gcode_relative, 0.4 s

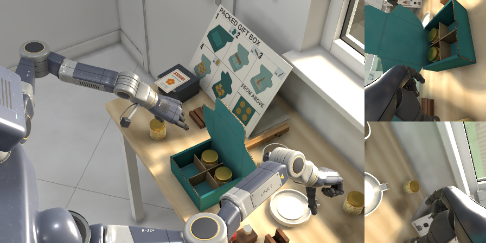R 762 -315 964, 7 -42 -91, 99 17 0, 51, tips 15 1 124, 15 92 125, 7 43 74, -10 40 66, -21 39 59. L 570 191 909, 35 24 -91, -57 82 -1, 51, tips 15 -1 124, 15 -92 125, 6 -43 74, -10 -40 66, -21 -39 59. Base. Camera 60 -774 2104, 33 59 -74, 86 -50 -1

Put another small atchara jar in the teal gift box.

T1 G91 G1 X-0.2 Y0.8 Z0.4 A0.0 B0.0 C0.0 S51.2
T2 G91 G1 X-26.3 Y67.8 Z-4.0
